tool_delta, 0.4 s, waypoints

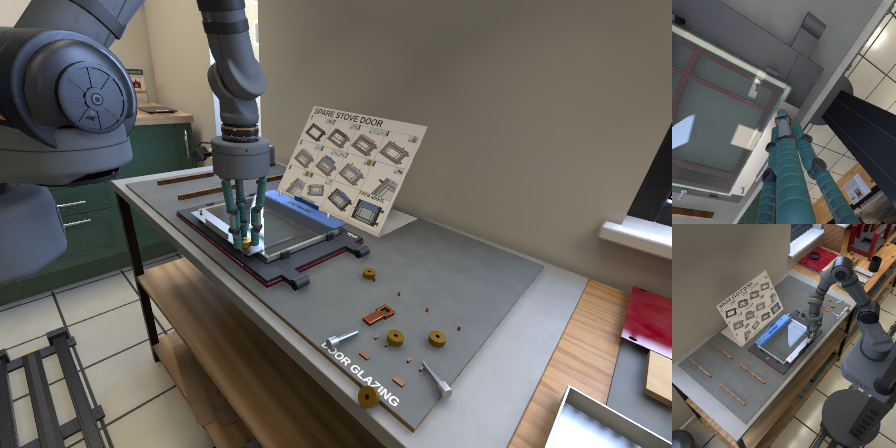R -162 321 587, -1 100 0, 44 0 -90, 23. Base. Camera 385, 3 43 90, 100 -7 0

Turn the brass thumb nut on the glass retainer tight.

R501499500501500603491 B500500500
